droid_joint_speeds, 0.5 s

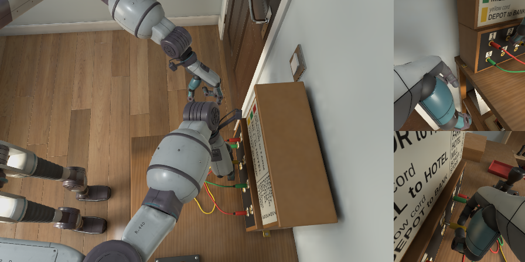R joints 95 10 -100 80 -123 99 -15, 772 58 118, 34 16 -93, 9 -99 -14, 0, tips 26 42 133, 28 68 136, 9 56 79. L joints 67 68 -75 100 77 -31 36, 684 310 73, -4 -46 -89, -100 7 0, 47, tips 22 -12 153, 21 -104 154, 9 -54 93. Torso joints 546. Base. Camera 649 -205 1078, 1 37 -93, 100 3 2

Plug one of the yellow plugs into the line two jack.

[0.00, -0.01, -0.03, -0.01, -0.09, -0.04, 0.07, 1.00, 0.001, 0.016, -0.008, 0.003, -0.014, -0.010, 0.000, 0.000, 0.000, 0.00, 0.00, 0.00, 0.00, 0.00, 0.00, -0.01, 0.61, 0.000, 0.000, 0.000, 0.000, 0.000, 0.000, 0.000, 0.000, 0.000, 0.000, 0.000, 0.000, 0.000]
